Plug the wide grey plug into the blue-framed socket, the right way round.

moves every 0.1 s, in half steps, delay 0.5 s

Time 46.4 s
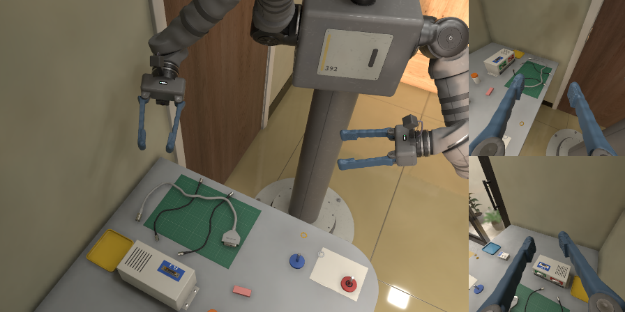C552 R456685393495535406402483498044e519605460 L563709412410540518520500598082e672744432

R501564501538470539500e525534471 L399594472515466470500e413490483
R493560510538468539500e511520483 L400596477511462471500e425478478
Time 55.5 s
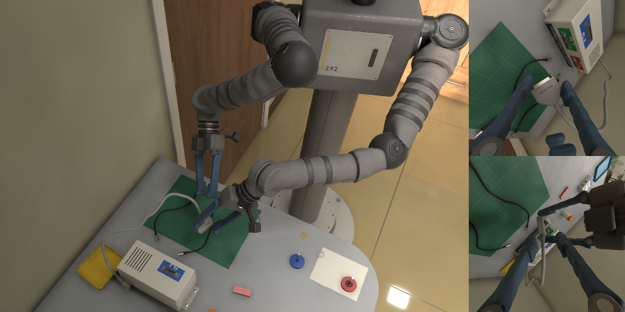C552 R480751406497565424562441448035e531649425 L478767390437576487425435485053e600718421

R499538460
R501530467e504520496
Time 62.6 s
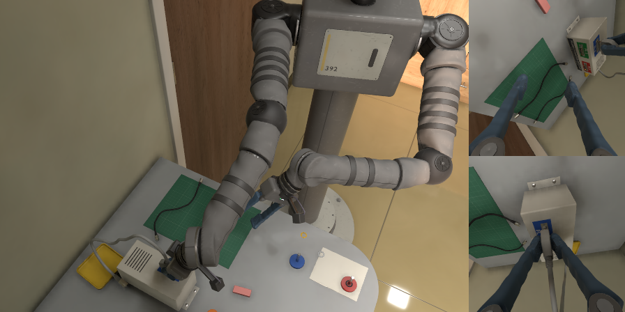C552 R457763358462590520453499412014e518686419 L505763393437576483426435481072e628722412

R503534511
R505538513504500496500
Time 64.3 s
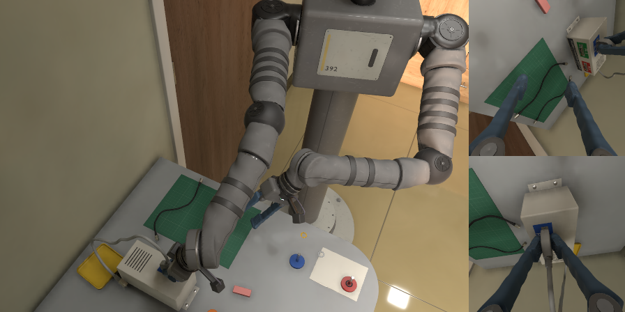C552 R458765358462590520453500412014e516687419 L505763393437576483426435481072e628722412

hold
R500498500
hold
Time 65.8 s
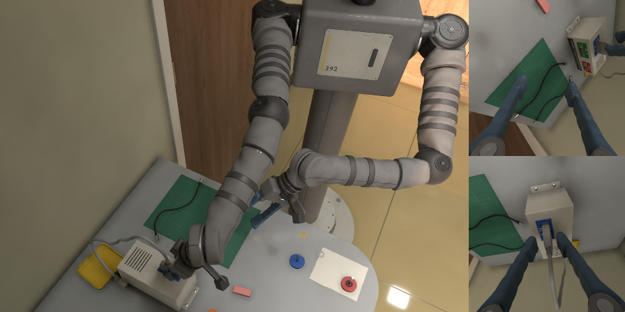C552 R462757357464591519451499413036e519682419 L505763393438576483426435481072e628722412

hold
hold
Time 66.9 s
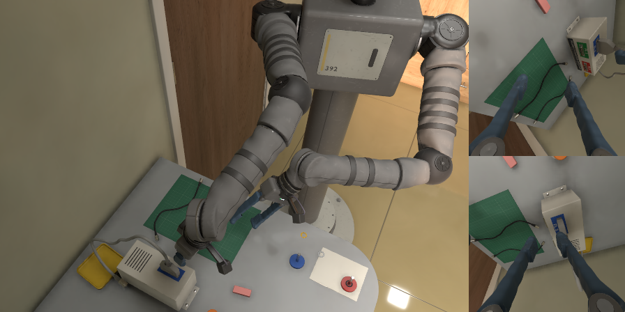C552 R469749362475596516438497421036e530668420 L505763393437576483426435481072e628722412

R459510549466554484500
R439520552464554488500
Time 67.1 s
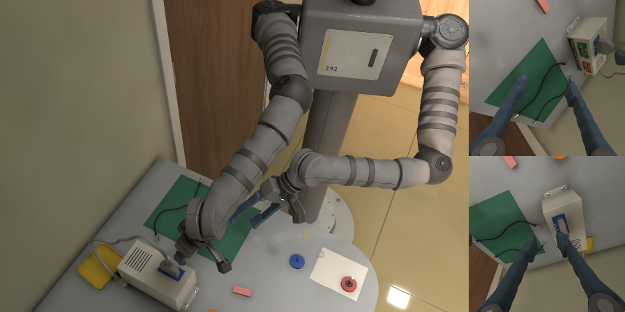C552 R469749363477596516437497423035e531667420 L505763393437576483426435481072e628722412

R422522555462554491500
R409524557462552494500
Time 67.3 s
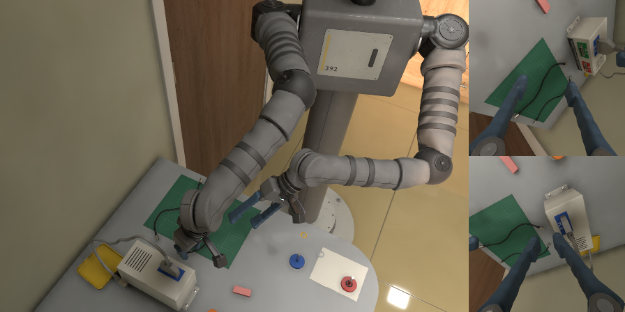C552 R470748365482598512430496429024e532663421 L505763393437576483426435481072e628722412

R401522557462552497500
R401522557462552499500e438472510
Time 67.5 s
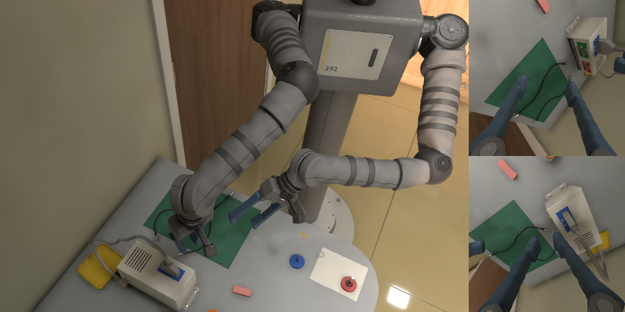C552 R468748370491600503418494444024e532656422 L505763393437576483426435481072e629722412

R401520554460552501500
R403520549459554502500
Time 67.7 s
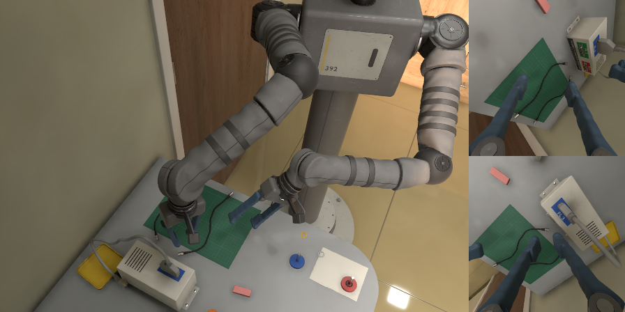C552 R465749373493600496411492455024e532655423 L505763393437576483426435481072e629722412

R409524540459554502500
R413534527459552502500
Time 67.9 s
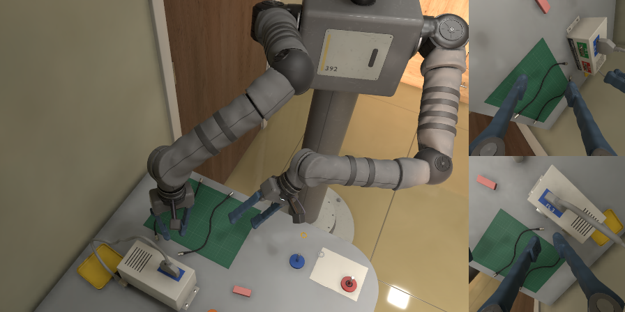C552 R458751378494599485405490470024e528652423 L505763393437576483426435481072e629722412

R415546513459552502500
R415564499460552501500e445570486
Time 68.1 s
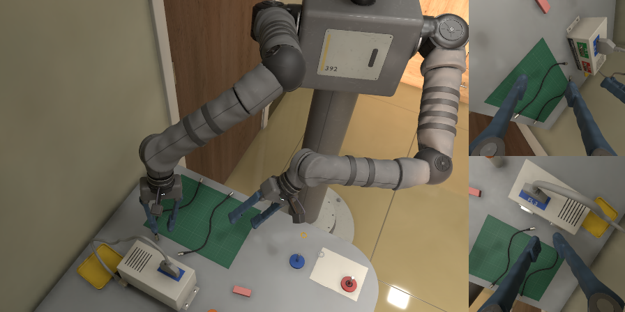C552 R449754383492597475402488486024e523650424 L505763393437576483426435481072e629722412

R418574482460550501500e461602477
R424574472466542501500e481622474
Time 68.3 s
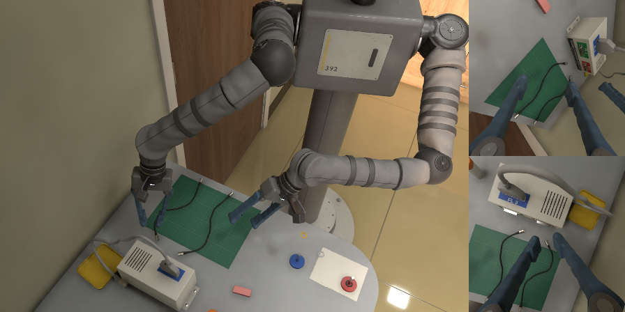C552 R441755388487593465401487503024e517648425 L505763393437576483426435481072e629722412

R437566467470532502500e495622476
R457546473479520502500e507596484
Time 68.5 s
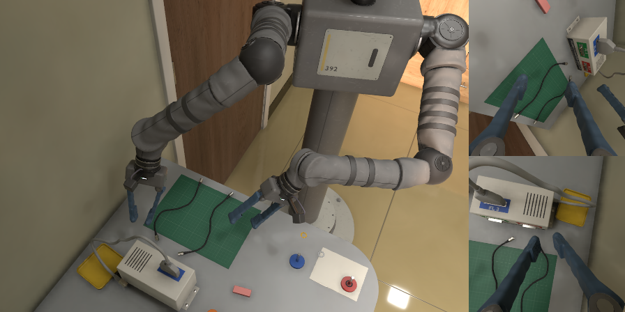C552 R432759391479587455404489524024e508649426 L505763393437576483426435481072e629722412

R477528481487512502500e511566488
Re511534494
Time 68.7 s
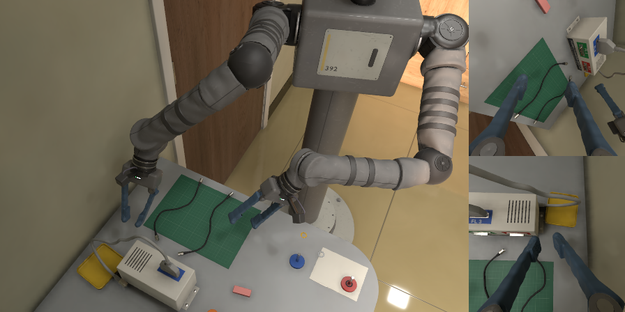C552 R427762391473583451407491536024e506652425 L505763393437576483426435481072e629722412

hold
hold
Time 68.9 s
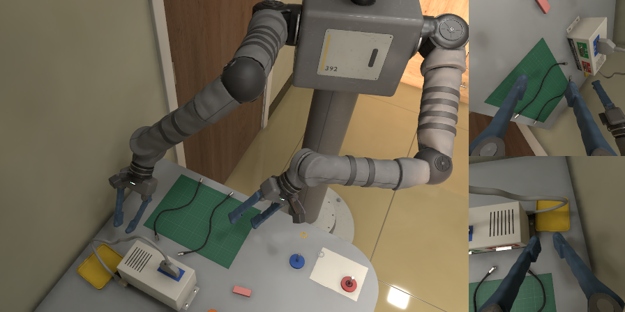C552 R418770388465576446414496551024e503667422 L505763393437576483426435481072e628722412

hold
R498504496
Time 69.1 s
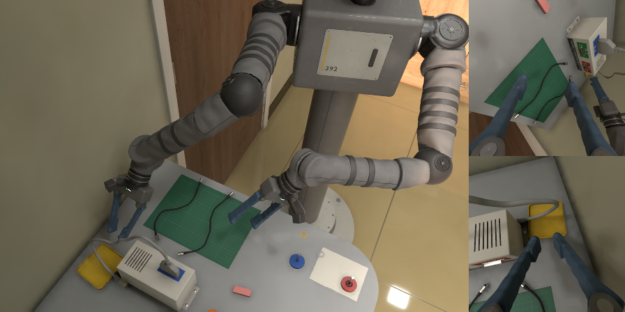C552 R415774387462574444417499555024e503671422 L505763393438576483426435481072e628722412

R494508489
R485520475
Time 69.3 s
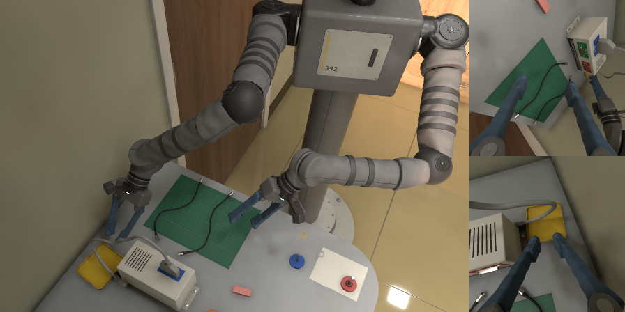C552 R414775386460572443418500557024e504674421 L505763393438576483426435481072e628722412

R477530461
R475538457e484554502
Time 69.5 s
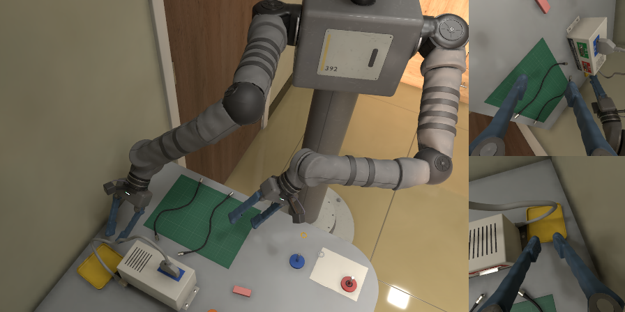C552 R414775385460572443418500557024e504675421 L505763393437576483426435481072e628722412

R477540461499502499500e493564502
R484540471
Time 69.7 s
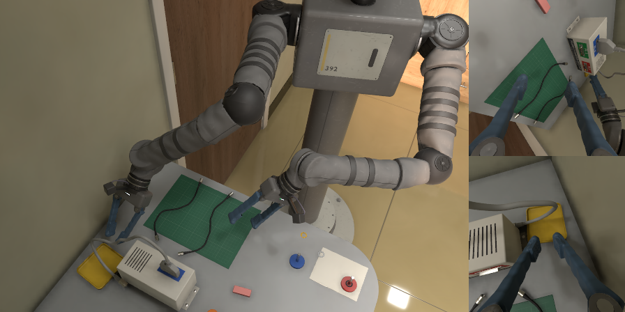C552 R414775385460572443418500557024e504675421 L505763393437576483426435481072e628722412

R491536480
R496528490499500501500
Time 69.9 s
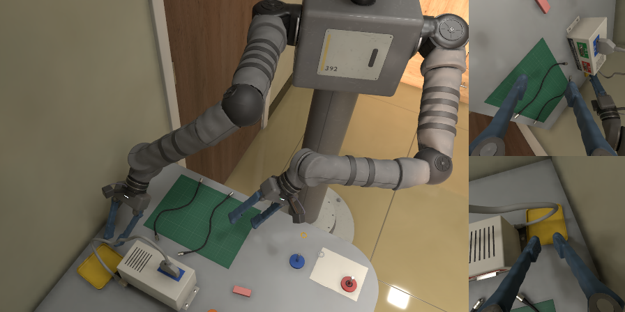C552 R412778382460572443418500557024e502678421 L505763393437576483426435481072e628722412

R498518496
R501510501
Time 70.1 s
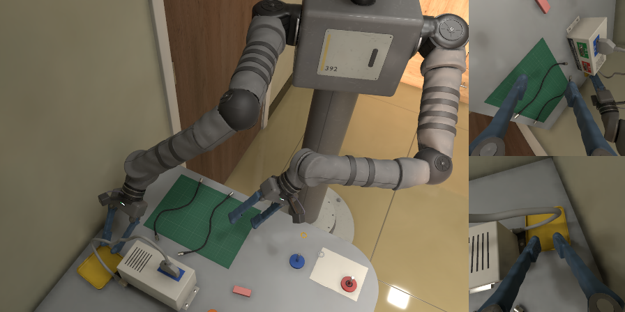C552 R410780379460572443418500557024e501680421 L505763393437576483426435481072e628722412

R503504508
R509500520
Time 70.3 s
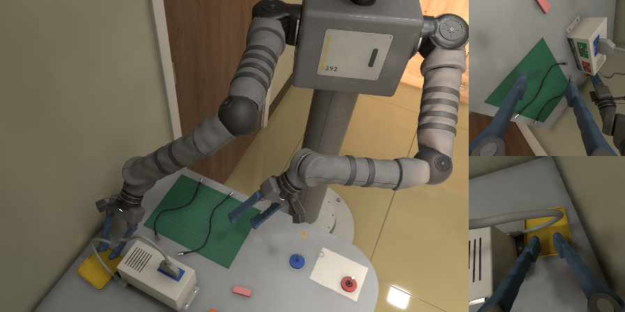C552 R409784377460572443418501558024e501686422 L505763393438576483426435481072e628722412

R513500532
R518500542
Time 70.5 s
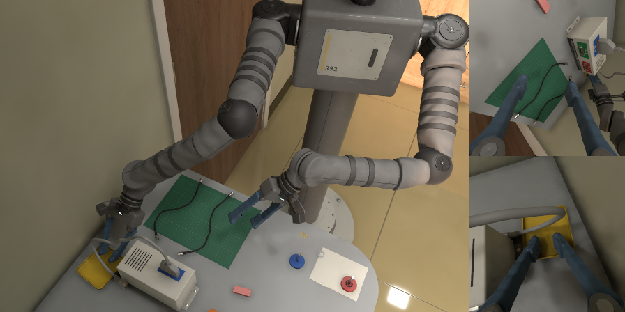C552 R408786376460572443418500558024e500688422 L505763393438576483426435481072e628722412

R519502546
R518502548
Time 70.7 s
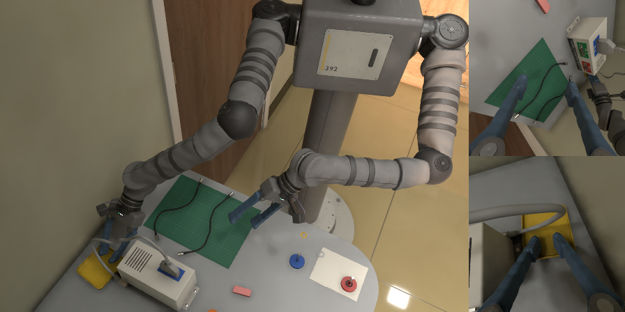C552 R408787376460572443418500558024e501690422 L505763393437576483426435481072e628722412

R516500544
R512500534
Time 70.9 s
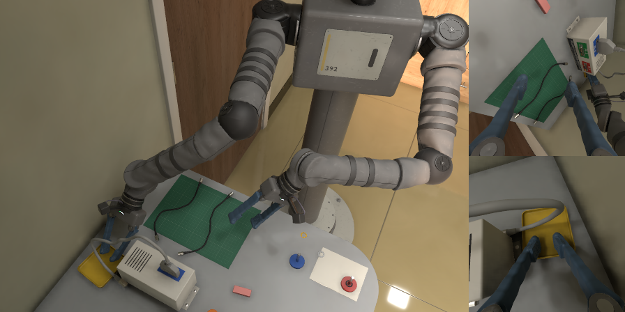C552 R409787378460572443418500558024e501689422 L505763393437576483426435481072e628722412

R509502522
hold
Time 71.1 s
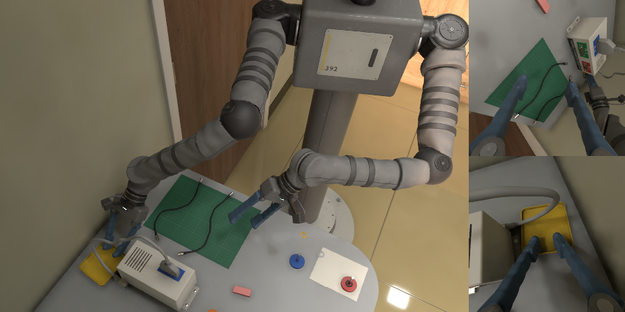C552 R411787382460572443418500558024e503688421 L505763393437576483426435481072e628722412

hold
hold
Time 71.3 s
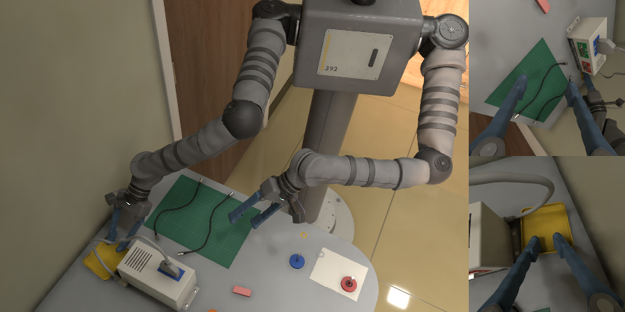C552 R412787385460571443418500558024e503688421 L505763393437576483426435481072e628722412

hold
R500498500
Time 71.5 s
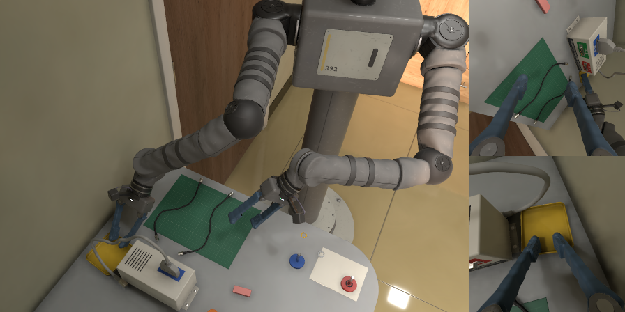C552 R413787388460571443418500558024e504688421 L505763393437576483426435481072e628722412

R500492500
R500476500
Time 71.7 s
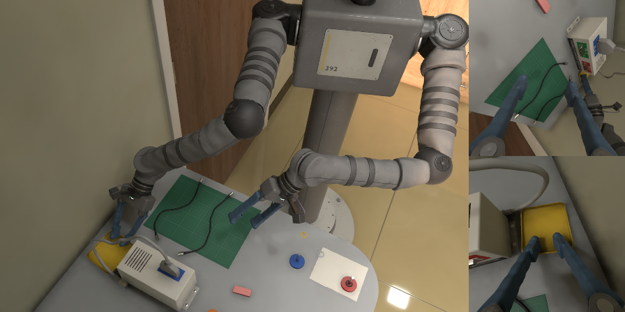C552 R414787389460572443418500558024e504687421 L505763393437576483426435481072e628722412

R501458501
R510442513
R523432525500500500536
R539426543
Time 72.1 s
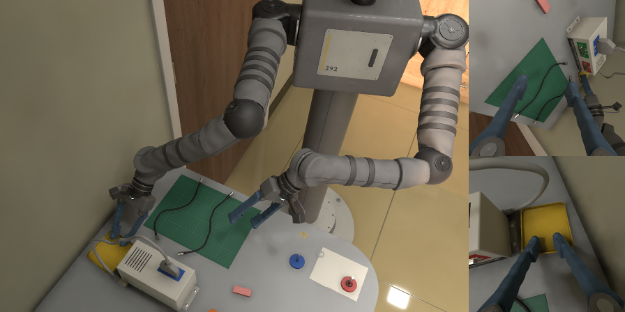C552 R414787389460572443418500558024e504687421 L505763393437576483426435481072e628722412

R551422551
R559422554
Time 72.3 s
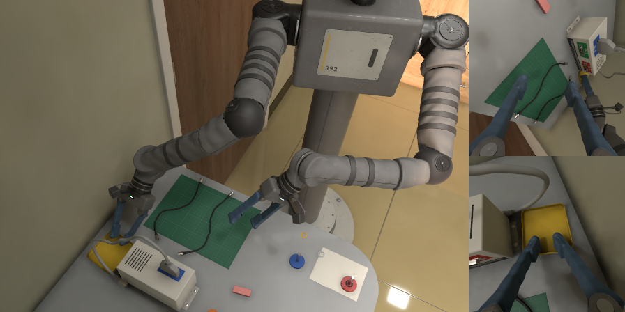C552 R414785389460572443418500558024e505686421 L505763393437576483426435481072e628722412

R566424550
R567428540e562434507
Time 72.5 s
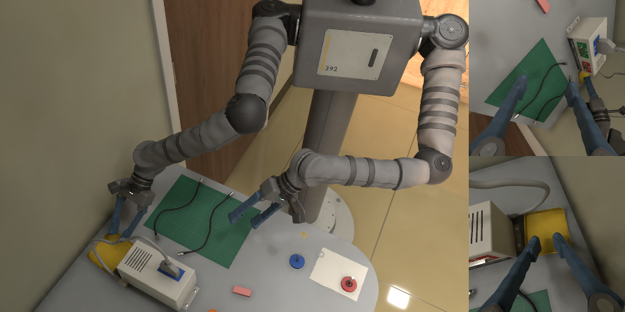C552 R415780390460572443418500558024e506682420 L505763393438576483426435481072e628722412

R563436533e561442509
R546454522e547460509
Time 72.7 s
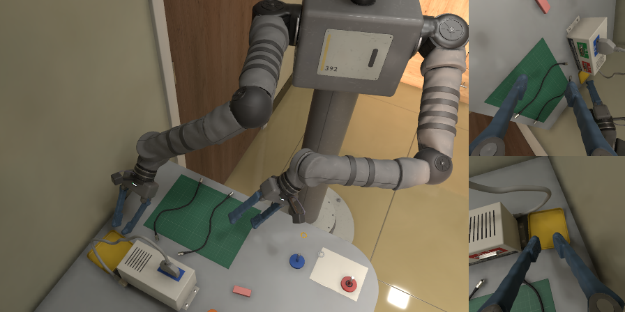C552 R418773394460571443418500558024e508677420 L505763393438576483426435481072e628722412

R529474514
hold
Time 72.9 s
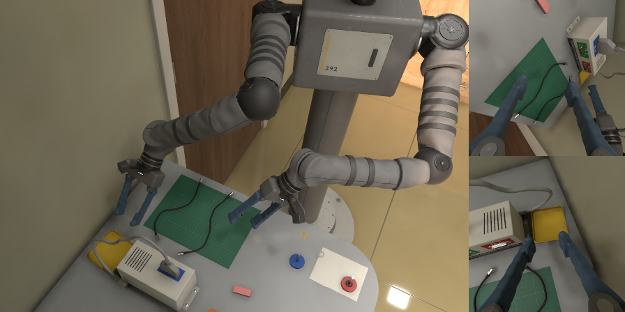C552 R425765399459571443419500558060e515667420 L505763393438576483426435481072e628722412

R506496500
hold
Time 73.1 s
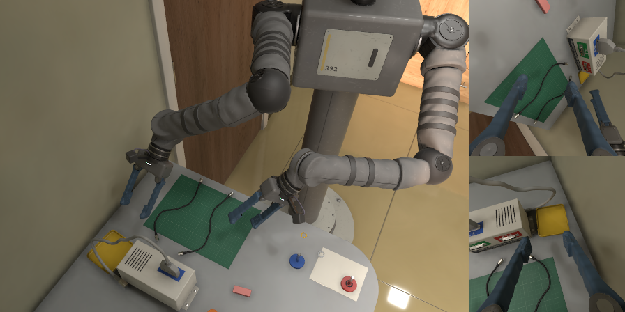C552 R431759402459571443418500558060e520662421 L505763393438576483426435481072e628722412

hold
hold
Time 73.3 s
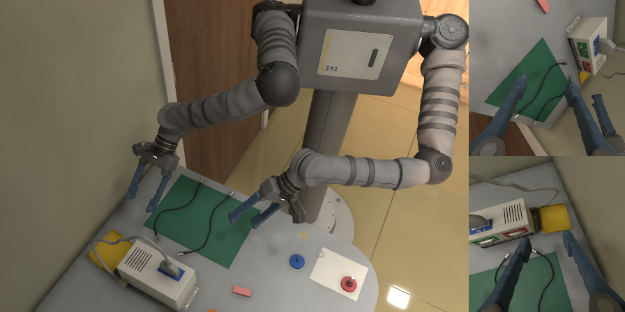C552 R433757404459571443418500558060e522660421 L505763393437576483426435481072e628722412

hold
hold
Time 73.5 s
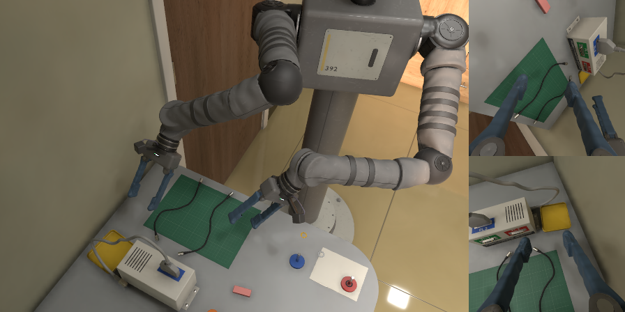C552 R434756404460572443418500558060e524659421 L505763393438576483426435481072e628722412

hold
hold
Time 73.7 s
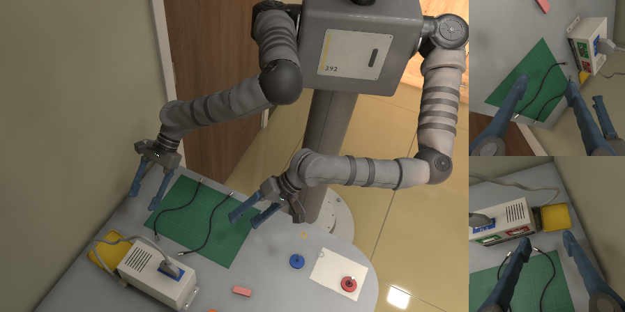C552 R434756404460572443418500558060e524659421 L505763393437576483426435481072e628722412

hold
hold
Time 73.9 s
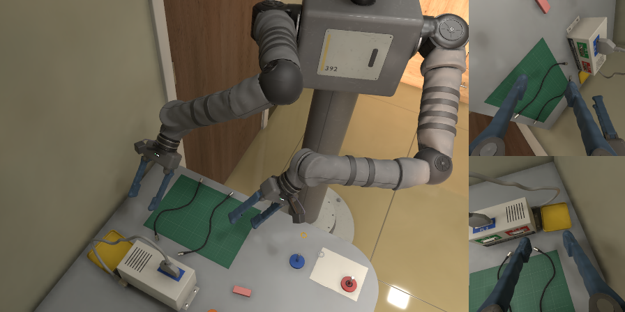C552 R434756404460572443418500558060e524658421 L505763393437576483426435481072e628722412

hold
hold
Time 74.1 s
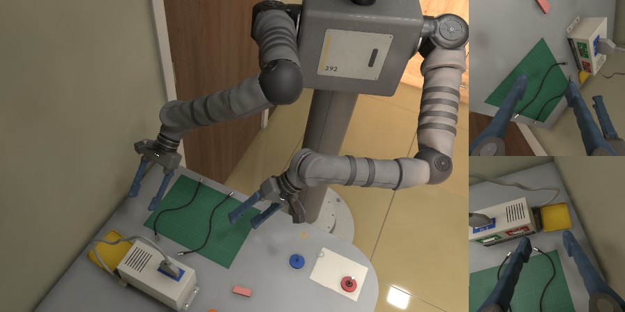C552 R434756404460572443418500558060e524658421 L505763393437576483426435481072e628722412

hold
hold
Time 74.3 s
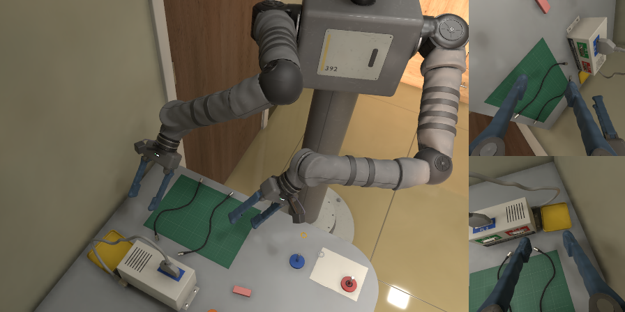C552 R434756404460572443418500558060e524658421 L505763393437576483426435481072e628722412

done
